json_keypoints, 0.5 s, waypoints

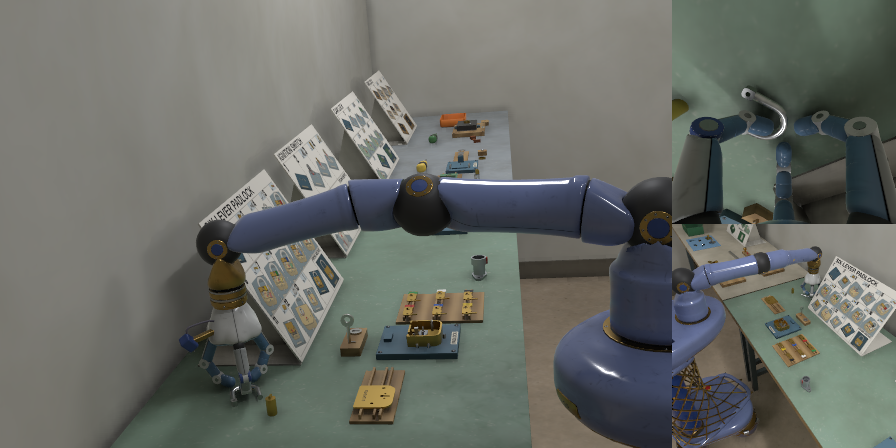R 654 -271 5, -2 -1 -100, 5 -100 1, 26, tips 0 -21 132, 18 10 132, -18 10 132. Base. Camera 707 1006 617, -18 -95 -27, -97 21 -10
{"arm": {"points": [656.1, -270.5, 125.0, 653.0, -248.3, 4.9, 655.5, -294.1, 5.1], "thumb": [0.0, -21.2, 132.3], "index": [18.2, 10.4, 132.3], "middle": [-18.0, 10.1, 132.4]}, "base": [0.0, 0.0, 0.000]}

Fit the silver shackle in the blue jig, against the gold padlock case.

{"arm": {"points": [656.2, -270.3, 118.1, 653.4, -251.9, -2.0, 655.4, -290.3, -1.8], "thumb": [0.0, -16.1, 132.2], "index": [14.1, 8.3, 132.1], "middle": [-14.0, 8.1, 132.4]}, "base": [0.1, 0.1, 0.000]}
